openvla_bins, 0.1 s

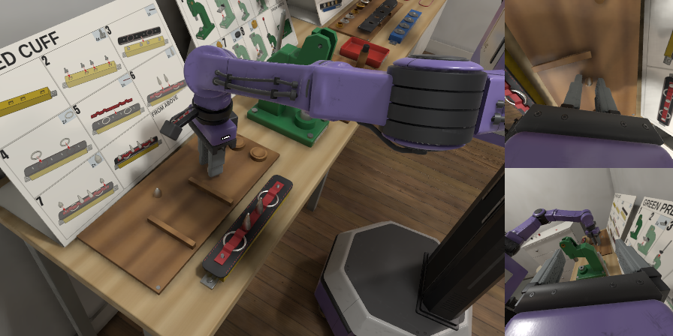R 124 -470 898, -44 66 -61, -89 -22 40, 94. L -82 -9 763, -9 69 71, -54 -64 55, 27. Camera 574, 10 -70 -71

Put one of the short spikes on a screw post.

128 128 128 128 128 128 255 128 128 128 128 128 128 73
